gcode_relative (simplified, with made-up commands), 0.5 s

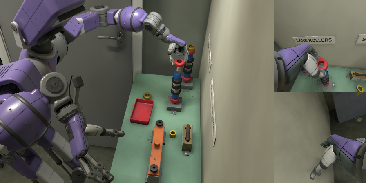R 397 -376 1258, 85 7 -52, -7 -97 -25, 96, tips 15 -12 123, 21 106 124, 4 106 125, -13 107 122. L 544 345 1057, 18 -37 -91, -89 -45 0, 27, tips 15 -18 124, 15 -76 125, 6 -45 63, -10 -43 56. Base. Camera 519 -823 1852, -11 75 -65, 99 15 0

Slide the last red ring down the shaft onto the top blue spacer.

T2 G91 G1 X-1.0 Y-0.7 Z-21.5 A0.0 B0.0 C0.0 S12.0
